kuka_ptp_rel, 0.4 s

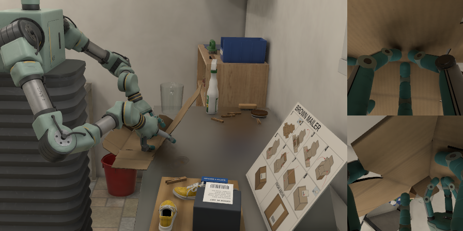R joints 26 32 -50 112 47 -56 -65, 504 -36 935, 55 59 -59, -74 67 -2, 92, tips 0 -53 147, 49 28 146, -45 26 147. L joints 50 36 -83 119 55 -87 33, 455 88 902, 43 -22 -88, -17 93 -32, 13, tips 0 13 146, 13 -7 147, -13 -8 147. Torso joints 498. Base. Camera 532 -1518 1487, 1 95 -30, 100 0 2

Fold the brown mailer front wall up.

R: PTP_REL {A1 -0.90, A2 -3.18, A3 2.32, A4 -0.66, A5 -3.30, A6 -5.27, A7 7.29}
R: GRIP(104.4)
R: SET_index({index_x -3.0, index_y -1.2, index_z 0.9})
L: PTP_REL {A1 0.00, A2 -0.26, A3 0.05, A4 -0.70, A5 0.06, A6 0.22, A7 -0.13}
L: GRIP(16.2)
L: SET_thumb({thumb_x 0.0, thumb_y 2.4, thumb_z 0.8})
